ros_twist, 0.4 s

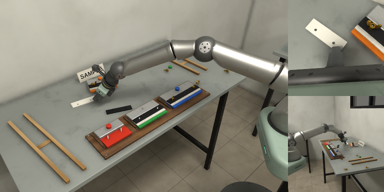R 871 -95 19, 58 -9 -81, -15 -99 0, 0. Camera 480 813 768, 13 -78 -61, -99 -17 0

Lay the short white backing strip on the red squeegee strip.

twist: {linear: {x: -0.130, y: -0.044, z: 0.002}, angular: {x: 0.07, y: 0.50, z: 0.00}}
gripper: {position: 0.000}
